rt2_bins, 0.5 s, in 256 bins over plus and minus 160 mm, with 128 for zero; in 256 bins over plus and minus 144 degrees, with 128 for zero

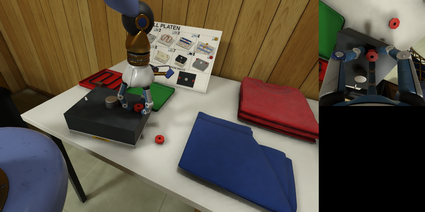R 468 -54 99, 0 0 -100, -100 -7 0, 40, tips 0 -28 146, 24 14 146, -24 14 146. Camera 109 -271 416, 74 30 -60, 42 -90 7

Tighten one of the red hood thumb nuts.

0 128 129 129 128 128 183 183 128 128 128 128 128 128 128 128 128
